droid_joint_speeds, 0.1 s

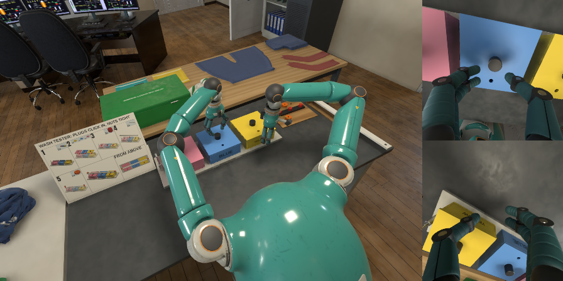R joints 136 86 -78 123 118 -95 -58, 403 -213 145, -1 0 -100, -59 81 1, 44, tips 0 -31 145, 12 30 147, -12 30 146. L joints 138 32 -78 62 -73 100 -23, 562 -29 158, 0 0 -100, 9 -100 0, 43, tips 0 30 146, 12 -29 147, -12 -29 147. Torso joints 336. Base. Camera -130 270 850, 66 -25 -71, -44 -90 -9

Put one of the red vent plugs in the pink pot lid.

[-0.07, 0.29, 0.04, -0.16, -0.02, -0.17, -0.29, 0.66, 0.000, 0.009, 0.000, 0.000, -0.016, 0.001, 0.000, -0.016, 0.001, -0.02, 0.35, 0.02, 0.46, 0.12, 0.00, 0.78, 0.63, 0.000, 0.000, 0.000, 0.000, -0.011, 0.002, 0.000, 0.000, 0.000, 0.000, 0.000, 0.000, 0.00]
